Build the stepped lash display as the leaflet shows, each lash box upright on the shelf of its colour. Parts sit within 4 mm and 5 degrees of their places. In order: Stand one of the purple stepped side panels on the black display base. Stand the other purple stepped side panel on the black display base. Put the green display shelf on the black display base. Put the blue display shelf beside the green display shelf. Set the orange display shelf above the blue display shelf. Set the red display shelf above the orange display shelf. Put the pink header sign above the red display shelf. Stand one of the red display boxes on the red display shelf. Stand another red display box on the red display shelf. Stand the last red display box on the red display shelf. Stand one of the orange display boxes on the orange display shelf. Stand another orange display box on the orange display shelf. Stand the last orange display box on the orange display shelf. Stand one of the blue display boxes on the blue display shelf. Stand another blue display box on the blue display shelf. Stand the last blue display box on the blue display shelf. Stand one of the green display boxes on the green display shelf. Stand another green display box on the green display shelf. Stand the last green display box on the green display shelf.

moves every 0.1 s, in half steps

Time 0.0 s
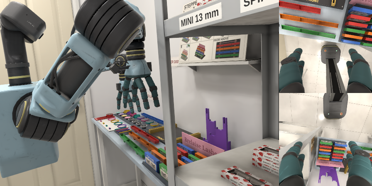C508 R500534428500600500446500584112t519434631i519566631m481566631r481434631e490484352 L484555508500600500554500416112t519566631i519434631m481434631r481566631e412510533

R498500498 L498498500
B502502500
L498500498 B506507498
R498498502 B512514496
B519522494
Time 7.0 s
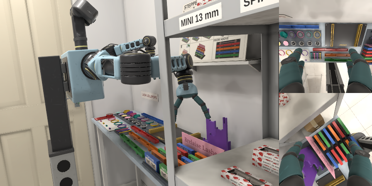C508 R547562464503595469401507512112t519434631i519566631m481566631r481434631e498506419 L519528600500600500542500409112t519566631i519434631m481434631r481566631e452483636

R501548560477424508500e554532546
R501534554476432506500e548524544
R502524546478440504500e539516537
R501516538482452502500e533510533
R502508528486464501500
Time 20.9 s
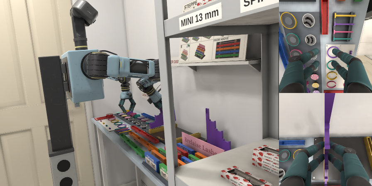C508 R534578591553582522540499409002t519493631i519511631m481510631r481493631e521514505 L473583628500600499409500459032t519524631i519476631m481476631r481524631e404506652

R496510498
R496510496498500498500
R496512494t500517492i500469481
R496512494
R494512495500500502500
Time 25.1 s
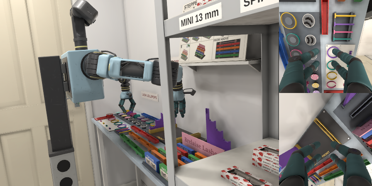C508 R549573532506598520463521410024t519480631i519520631m481520631r481480631e523514450 L473583628500600499409500459032t519524631i519476631m481476631r481524631e404506652

R540502402508538527500
R540502402510536527500
R540502402510536527500
R538502400510536527500
R538502402510538527500
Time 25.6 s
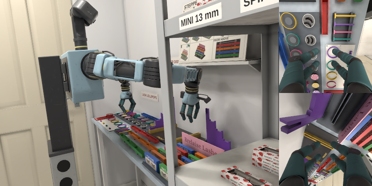C508 R557574511492596528436517425024t519480631i519520631m481520631r481480631e516513436 L473583628500600499409500459032t519524631i519476631m481476631r481524631e404506652

R538502402510536527500
R540502402510536527500
R540504402510536527500
R542504404510538527500e495492490
R551502413510536527500e504498506 Le506494501
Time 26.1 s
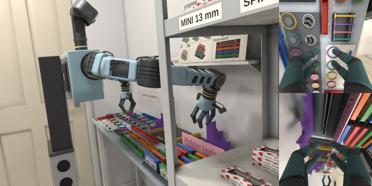C508 R566575491482590540415506448024t519480631i519520631m481520631r481480631e511512430 L473583628500600499409500459032t519524631i519476631m481476631r481524631e404506652

R575502439508530521500
R594504474505522516500
R595506506
R579508527500506504500
R549510530498502500500
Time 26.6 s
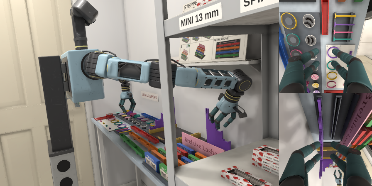C508 R583576486479586546409499459024t519480631i519520631m481520631r481480631e520515444 L474583628500600500409500459032t519524631i519476631m481476631r481524631e404505652

R522514524
R505510514
hold
hold
R498500500
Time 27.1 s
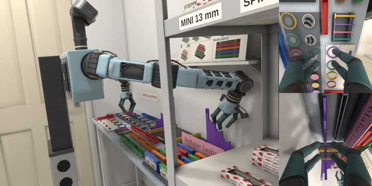C508 R586578489479587545409499459024t519480631i519520631m481520631r481480631e523516451 L473583628500600500409500459032t519524631i519476631m481476631r481524631e404505652

hold
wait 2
R496498500
R494498503
hold
hold
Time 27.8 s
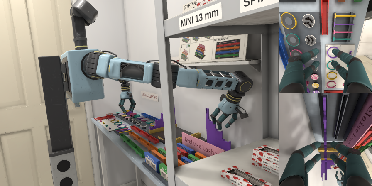C508 R585578490479587545409499459024t519480631i519520631m481520631r481480631e523516450 L473583628500600499409500459032t519524631i519476631m481476631r481524631e404505652

hold
R495510506
R491522513
R488534519
R488538521
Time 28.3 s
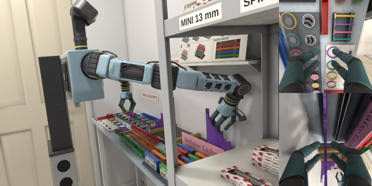C508 R584582492479587545409499459024t519480631i519520631m481520631r481480631e523517451 L473583628500600499409500459032t519524631i519476631m481476631r481524631e404505652

R488540521
R488536521
R489530517
R491522513
R493512507
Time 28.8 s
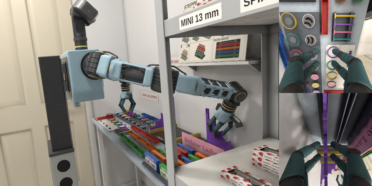C508 R583589496479587545409499459024t519480631i519520631m481520631r481480631e523520453 L473583628500600499409500459032t519524631i519476631m481476631r481524631e404505652

hold
hold
Rt500505500i500495500m500496500r500504500
hold
Rt500505500i500495500m500496500r500504500
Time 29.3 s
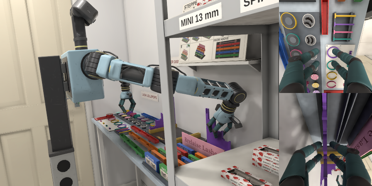C508 R583589496479587545409499459016t519484631i519517631m481517631r481483631e522521453 L473583628500600499409500459032t519524631i519476631m481476631r481524631e404505652

Rt500505500i500495500m500496500r500504500
Rt500505500i500495500m500496500r500504500
Rt500505500i500495500m500496500r500504500
Rt500505500i500495500m500496500r500504500
Rt500505500i500495500m500496500r500504500
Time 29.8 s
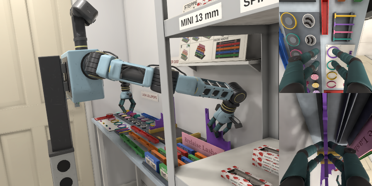C508 R583589496479587545409499459005t519490632i519511632m481512631r481488631e522521453 L473583628500600499409500459032t519524631i519476631m481476631r481524631e404505652

Rt500500499i500500499m500496500r500504500
Rt500500499i500500499m500501500r500504500
Rt500504499i500496499m500498500r500501500
Rt500511496i500485494m500488495r500510495
Rt500517492i500475488m500477488r500520489
Rt500520489i500470482m500471483r500526484
hold
Rm500473484
R498496498i500471483
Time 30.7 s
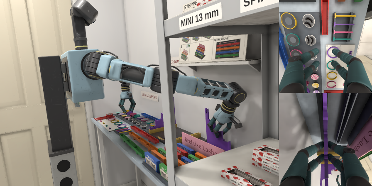C508 R583589496479587545409499459002t519492631i519510631m481510631r481492630e522521453 L474583628500600499409500459032t519524631i519476631m481476631r481524631e404505652

R498480498
R498462500
R496444500
R493436507
R477446532
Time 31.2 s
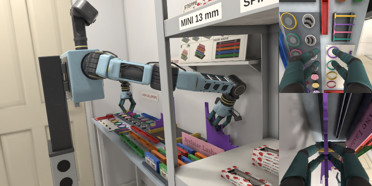C508 R583582497479587545409500459002t519492631i519510631m481510631r481492630e522518449 L474583628500600499409500459032t519524631i519476631m481476631r481524631e404505652

R459464564
R444480591
R435490606
R429494612
R427496613502500500500
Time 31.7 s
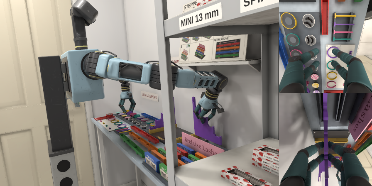C508 R572577515480587545409500459001t519492631i519510631m481510631r481492630e521516447 L474583628500600499409500459032t519524631i519476631m481476631r481524631e404505652

R431496606504508500500e507498513
R438494596504518500500e507496511
R454494568504530500500e502496500
R471494539504538500500
R485494517504544500500
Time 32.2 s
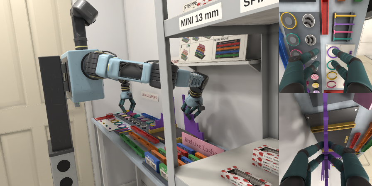C508 R561577534487587548404501473001t519492631i519510631m481510631r481492630e521516447 L473583628500600499409500459032t519524631i519476631m481476631r481524631e404505652

R491494507504546500500
R490496503504546500500
R490496503504546500500
R492494503504546500500
R492494505504546500500
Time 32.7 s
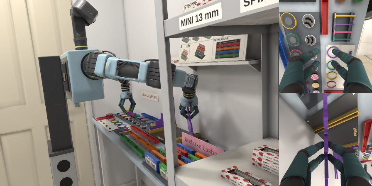C508 R560576535507585552401502511001t519492631i519510631m481510631r481492630e519515441 L473583628500600499409500459032t519524631i519476631m481476631r481524631e404505652

R492494505504546500500
R492494505504546500500
R492494505502546500500
R490496505502546500500
R490496505502546500500
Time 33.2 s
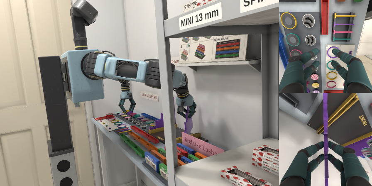C508 R559575536525584548410502544001t519492631i519510631m481510631r481492630e518514440 L473583628500600499409500459032t519524631i519476631m481476631r481524631e404505652

R490496505504546498500
R492494505504546498500
R492496505504546500500
R492494505504548500500
R492496505504548500500e512510527
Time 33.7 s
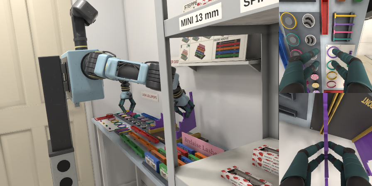C508 R558575537541583538430501572001t519492631i519510631m481510631r481492630e518517442 L473583628500600499409500459032t519524631i519476631m481476631r481524631e404505652

R493494507504546498500e513512531
R495494506504546498500e515510535
R492500505502542500500
R494506504502536500500
R496514502500524500500
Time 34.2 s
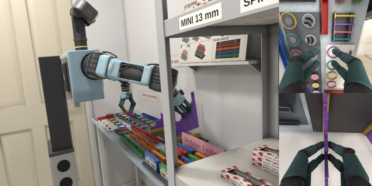C508 R557575539552582525456500590001t519492631i519510631m481510631r481492630e521519448 L473583628500600499409500459032t519524631i519476631m481476631r481524631e404505652

R496518500t500518491
R496514498
hold
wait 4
R500498498
hold
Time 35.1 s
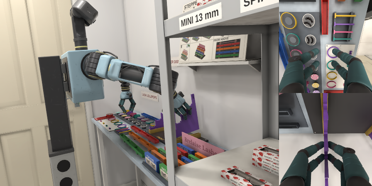C508 R557578539552582523459500591002t519492631i519510631m481510631r481492630e521521450 L473583628500600499409500459032t519524631i519476631m481476631r481524631e404505652

R500498498
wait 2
R500500496502500500500
R502506496504500500500
R501510494504498500500
R499510494504498500500
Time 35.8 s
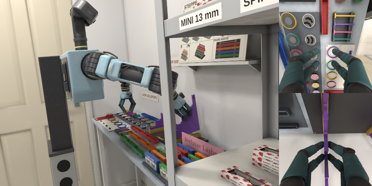C508 R558579538552581525458499591002t519492631i519510631m481510631r481492630e521521449 L473583628500600499409500459032t519524631i519476631m481476631r481524631e404505652

R498510496
R494510497m500472483
R494512497
R494512497
R496512496500500502500
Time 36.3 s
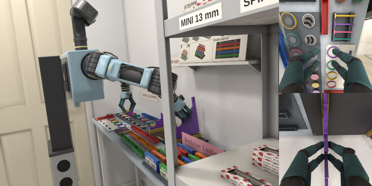C508 R557582538552581526458498591002t519492631i519510631m481510631r481492630e520523448 L473583628500600499409500459032t519524631i519476631m481476631r481524631e404505652

R498512498498500504500
R500510500499500506500
R502510500499500506500
R504510502499500506500
R504510502497500506500
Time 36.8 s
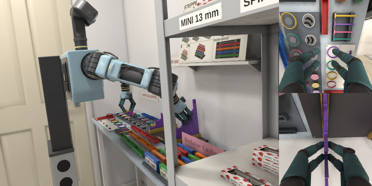C508 R558585538548584525458497591002t519492631i519510631m481510631r481492630e520523449 L473583628500600499409500459032t519524631i519476631m481476631r481524631e404505652

R504510502
R504508502496500504500
R504510502499500506500
R506508501499500506500
hold
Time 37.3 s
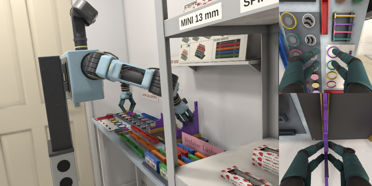C508 R559587539545586523458497591001t519492631i519510631m481510631r481492630e521524452 L473583628500600499409500459032t519524631i519476631m481476631r481524631e404505652

hold
hold
Rt500514493i500476487m500477487r500521488 L500502478
Rt500506498i500490496m500491496r500508496 L504504451
R498496498t500499500i500501500m500501500r500499500 L507508417
R498494496 L509510393
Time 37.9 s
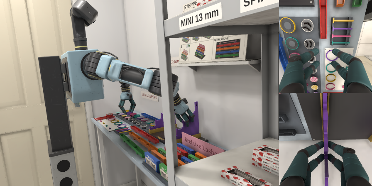C508 R559587539544587523458497591004t519491631i519511632m481511631r481491630e521524452 L474584622500600500409500459032t519524631i519476631m481476631r481524631e408506652

R496490496t500497500i500503500m500503500r500498500 L509512375e590512496
R489482493t500500499i500500499m500500499r500500499 L511514367500502500500e606514491
R479464490t500493500i500506500m500506500r500494500 L510514363e617516482
R470446482t500491500i500508500m500508500r500491501 L510514363
R464430473496496498500i500507500m500507500r500492501 L510514363
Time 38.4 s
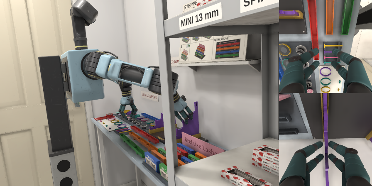C508 R557582537545586524458497591016t519484631i519516632m481517631r481486631e521522449 L476587594500600501408500460032t519524631i519476631m481476631r481524631e430509649

R463428463494490499500t500496500i500503499m500503500 L510514363
R472446454488478497500 L510514363
R485472447484468495500 L510512363498502500500
R495494444481460494500 L512512362
R501502444479458494500t500501500i500499500m500499500r500502500 L512514362
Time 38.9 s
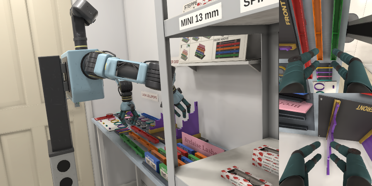C508 R552572528543587523443506582023t519480631i519519631m481520631r481481631e517516440 L479590564499600501408499460032t519524631i519476631m481476631r481524631e455517634

R501502444479458494500r500501500 L511516365
R501502444479460494500i500500501 L509522373
R501502446479460494500 L507532399
R499502446479460494500t500501500i500499500r500501500 L504542429
R501502446479458494500i500499500m500499500r500499500 L501542464
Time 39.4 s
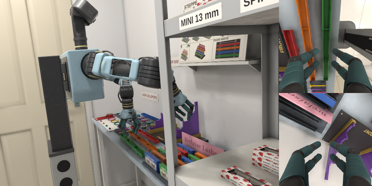C508 R552573515540589523422520559021t519481631i519519631m481519631r481482631e511511430 L481596539499600501408499461032t519524631i519476631m481476631r481524631e469526613

R500502448479458494500i500498500r500501500 L501534486
R502500448479458494500i500499500r500499500 L500520498
R502500448479460494500t500501500i500499500r500501500 L498510502500502498500
R501500446479460494500
R501502446479460494500i500498500
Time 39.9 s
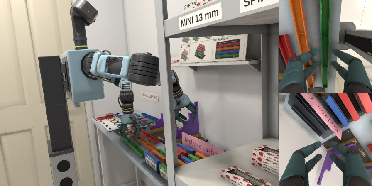C508 R553574505537590522410529532019t519483631i519518631m481518631r481482631e504508423 L481601537500600500408500461032t519524631i519476631m481476631r481524631e469528611

R499502446479458494500i500499500m500499500
R501502446479458492500t500501500i500499500r500501500
R501502446479458492500
R501502446479460492500i500499500
R499502446479460494500i500500499m500499500
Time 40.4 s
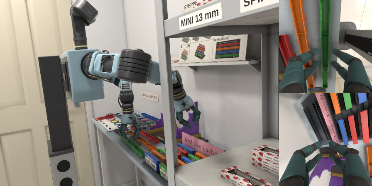C508 R554574492535592519407537495016t519484631i519516631m481517631r481484631e496505417 L481601537500600500408500461032t519524631i519476631m481476631r481524631e469528611

R500502448479460494500i500501500
R500500454482464496500i500501500
R501500460486470495500i500500501
R499500470488476497500
R498500478492482497500i500499500
